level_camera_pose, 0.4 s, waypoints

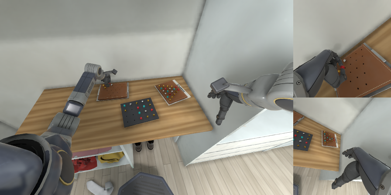R 247 322 236, 0 100 0, 18 0 98, 96, tips 15 -12 123, 21 106 124, 4 106 125, -13 107 122, -28 104 102. L -277 551 611, 1 100 0, 9 0 -100, 2, tips 18 -34 106, 19 -57 108, 6 -45 63, -10 -42 56, -22 -41 51. Base. Camera 619, 0 75 66, 100 0 0
R562581309500600500518500598096t500500500i500500500m500500500r500500500l500500500 L431638403501600500509500400002t500500500i500500500m500500500r500500500l500500500 B500500500

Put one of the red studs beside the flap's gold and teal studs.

L426646408500600500513500401000t501490495i501510495m500501500l501501501
